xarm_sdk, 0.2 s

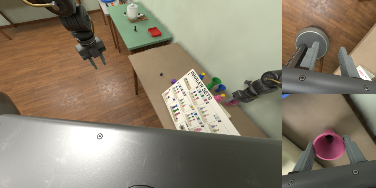R 459 -646 896, 0 0 -100, 0 -100 0, 55. L 471 261 1171, 0 0 -100, 71 -71 0, 40. Camera 115 6 1539, 47 4 -88, 9 -100 0
right.set_servo_cartesian([459.1, -646.1, 895.6, 180.0, -0.1, 0.1])
right.set_gripper_position(428)
left.set_servo_cartesian([470.8, 261.0, 1170.8, 179.9, -0.1, 45.0])
left.set_gripper_position(309)

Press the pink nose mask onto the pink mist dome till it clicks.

right.set_servo_cartesian([457.6, -639.4, 918.3, 180.0, -0.1, 0.1])
right.set_gripper_position(355)
left.set_servo_cartesian([470.7, 261.2, 1170.8, 179.8, -0.1, 45.2])
